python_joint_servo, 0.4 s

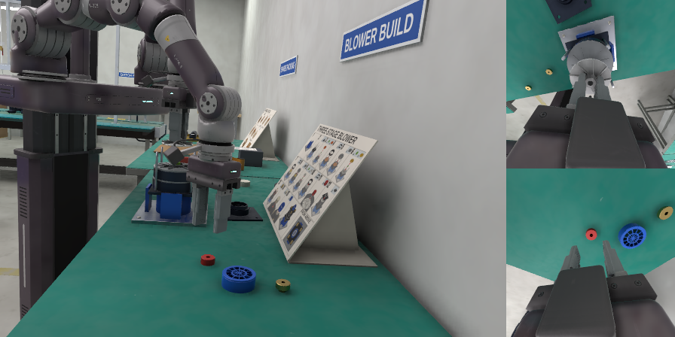R joints -1 68 12 57 -1 43 -81, 582 -181 84, 0 -1 -100, 99 -13 0, 45. L joints -35 39 -10 131 0 20 46, 335 0 208, 0 0 -100, 20 -98 0, 20. Torso joints 805. Base. Camera 989 -755 326, -48 86 -18, 86 50 9
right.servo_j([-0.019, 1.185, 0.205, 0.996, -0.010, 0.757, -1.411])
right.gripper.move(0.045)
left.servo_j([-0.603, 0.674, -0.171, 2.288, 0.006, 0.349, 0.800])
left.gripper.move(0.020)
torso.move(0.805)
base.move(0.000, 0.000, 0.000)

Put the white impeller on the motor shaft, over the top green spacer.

left.servo_j([-0.602, 0.735, -0.139, 2.270, 0.007, 0.274, 0.797])
left.gripper.move(0.000)
